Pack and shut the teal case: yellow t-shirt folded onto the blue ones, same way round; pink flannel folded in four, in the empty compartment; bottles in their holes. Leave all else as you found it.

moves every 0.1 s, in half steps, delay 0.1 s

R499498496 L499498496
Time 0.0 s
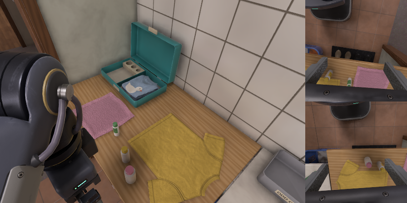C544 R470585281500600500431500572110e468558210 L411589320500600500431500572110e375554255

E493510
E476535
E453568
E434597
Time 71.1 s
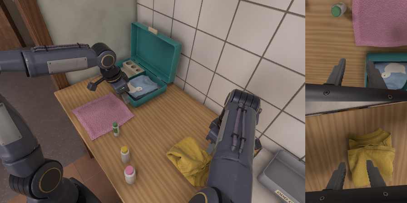C544 R559639334497600500425498434040e527576263 L476631385522596515444500583040e399559333

R488498516500464494500 L523504472500500497500
R486498515500464497500 L523504472500500497500
R486500515497464500500 L525506471500500497500
R488500516496462502500 L526506469498500496500
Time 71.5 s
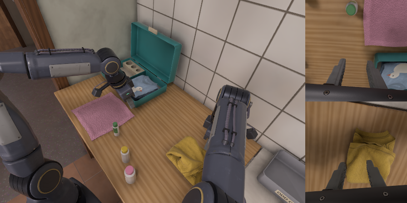C544 R556639338499600499447498415040e526578267 L481632379523596515444501583040e400560334

R486500515497464503500 L526506472498500496500
R485502513497464503500 L525506474498500496500e503506517
R485502516499464501500 L525506471498500496500
R484502517499464501500 L525508471498500496500
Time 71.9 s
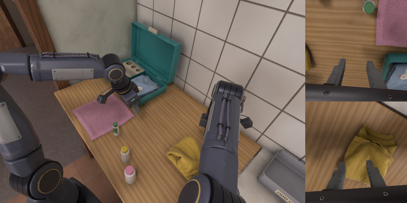C544 R554640342498600496472496404040e526581271 L487634374526596514444503583040e401560337

R485502516496464502500 L527508471498500496500
R485504516496464502500 L527508471
R484504517497464503500 L526508472497500497500
R483504515497464503500 L526508469498500496500
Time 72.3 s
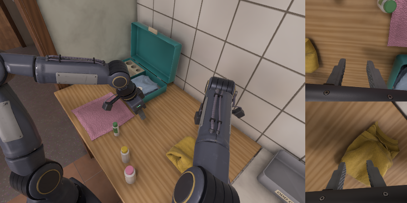C544 R550640346498600493500493400040e525585276 L493636368528595512444506583040e403561340

R483504515496464502500 L525510471498500496500
R482506516496464502500 L526508469
R482506519497464503500 L527510471498500496500
R484506517497464503500 L527510471498500496500
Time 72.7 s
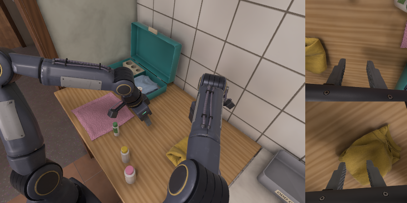C544 R547642350499599489528490404040e524589282 L499638362531594512444508583040e407562342

R481508518499462501500 L527510471498500496500
R481508518499464501500 L527510471
R481508518496464502500 L529512469498500496500
R481508518496464502500 L529512469498500496500
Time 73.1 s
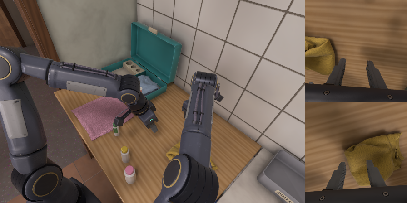C544 R543644355501599487553489416040e521593287 L505641356533594510445511583040e411563345

R482508516497466503500 L525510471
R489504509499478501500 L516504480499500499500
hold
hold
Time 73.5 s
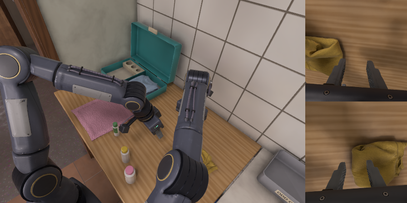C544 R540645357502599485567488426040e519595290 L509643352534593509444512582040e414564347

hold
R500500497
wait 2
R500500494
hold
